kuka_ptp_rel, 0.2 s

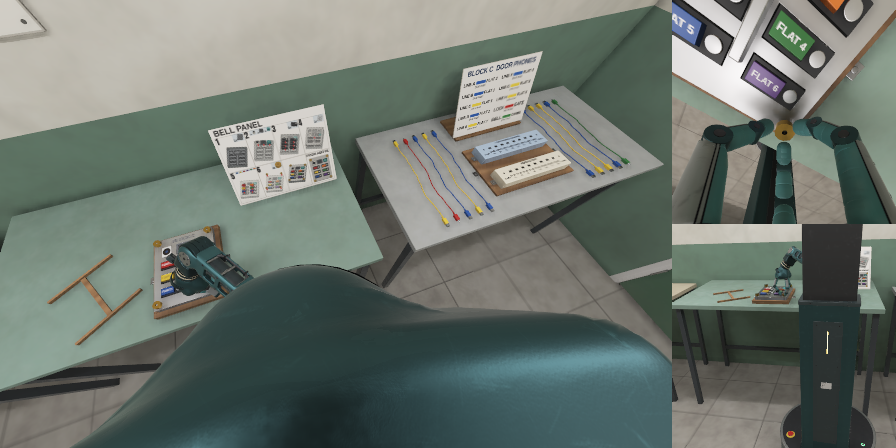R joints -37 18 79 35 -77 118, 395 309 916, 0 0 -100, 11 -99 0, 26, tips 0 -23 151, 18 11 151, -17 10 151. Torso joints 831. Base. Head -17 62. Camera 91 -19 1707, 45 -14 -88, -30 -96 0

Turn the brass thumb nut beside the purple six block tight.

PTP_REL {A1 0.70, A2 5.73, A3 -9.04, A4 3.18, A5 -13.15, A6 -21.79}
GRIP(29.5)
SET_index({index_x 1.0, index_y 0.3, index_z 0.5})
SET_middle({middle_x -1.3, middle_y 1.0, middle_z 0.5})
